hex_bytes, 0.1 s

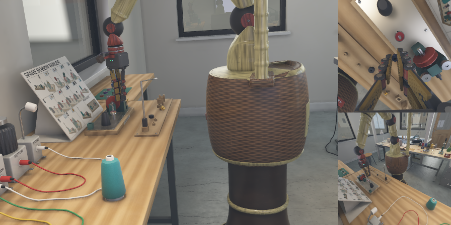R -222 360 1549, 1 100 1, -73 0 68, 11. Base. Camera 471, -2 28 96, 100 7 0

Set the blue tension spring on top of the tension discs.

8A08327DA800800800F05800800800
